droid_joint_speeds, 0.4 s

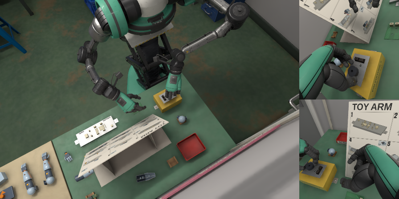R joints -11 33 28 129 74 -73 20, 404 -260 154, 1 65 -76, 100 -1 1, 26, tips 15 18 124, 15 75 125, 6 43 74, -10 40 66, -21 39 60. L joints 91 23 -100 115 46 -61 62, 409 -93 104, 1 2 -100, -74 67 1, 32, tips 15 -23 124, 24 -70 126, 7 -71 126, -10 -41 65, -21 -39 60. Torso joints 228. Base. Camera 789 -367 1070, -38 15 -91, 49 87 -6

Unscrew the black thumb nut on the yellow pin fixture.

[0.00, 0.00, 0.00, 0.01, 0.00, 0.00, 0.01, 0.73, 0.000, 0.000, 0.000, 0.000, 0.000, 0.000, 0.000, 0.000, 0.000, 0.000, 0.000, 0.000, 0.000, 0.000, 0.000, 0.20, 0.05, -0.14, -0.40, 1.58, 0.74, -2.49, 0.66, 0.000, 0.000, 0.000, 0.000, 0.000, 0.000, 0.000, 0.000, 0.000, 0.000, 0.000, 0.000, 0.000, 0.000, 0.000, -0.003, 0.000, 0.000, 0.000]
